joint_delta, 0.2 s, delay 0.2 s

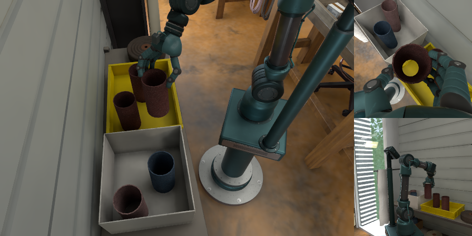R joints -7 -1 116 -47 35 56, 408 259 297, 19 62 -76, 97 -21 6, 76, tips 0 -50 144, 35 41 146, 12 45 146, -12 44 147, -35 27 147. Camera 167 773 853, 18 -55 -82, -95 -31 0

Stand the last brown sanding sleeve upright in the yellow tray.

R527540618578378384485t500505500i500499500m500499500r500498500l500497500
